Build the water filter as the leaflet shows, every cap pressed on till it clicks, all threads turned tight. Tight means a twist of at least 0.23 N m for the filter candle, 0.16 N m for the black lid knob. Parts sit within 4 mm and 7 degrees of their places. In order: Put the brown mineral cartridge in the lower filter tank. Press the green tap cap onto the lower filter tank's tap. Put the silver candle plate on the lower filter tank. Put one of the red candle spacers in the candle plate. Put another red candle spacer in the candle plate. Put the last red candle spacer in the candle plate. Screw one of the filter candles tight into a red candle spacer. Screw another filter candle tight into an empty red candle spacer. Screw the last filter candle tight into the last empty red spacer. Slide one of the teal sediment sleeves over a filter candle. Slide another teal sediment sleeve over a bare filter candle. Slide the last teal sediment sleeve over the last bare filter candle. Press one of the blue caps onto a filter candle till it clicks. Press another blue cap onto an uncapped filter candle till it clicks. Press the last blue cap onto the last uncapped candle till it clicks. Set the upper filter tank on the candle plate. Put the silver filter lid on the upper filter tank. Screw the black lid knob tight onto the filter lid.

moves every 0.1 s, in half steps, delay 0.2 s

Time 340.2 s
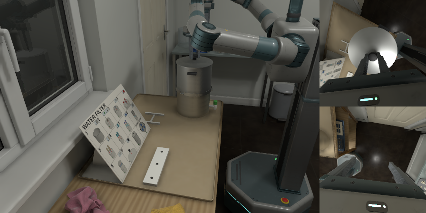C529 R584601726500600500526500596128e664558742 L545614593500600500596500529032e544564510

hold
hold
L500498497
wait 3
L502498496500500500510
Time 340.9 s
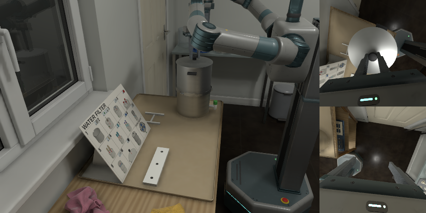C529 R584601726500600500526500596128e664558742 L545614593500600500597500523032e544564510

hold
hold
hold
L502500499501482502500
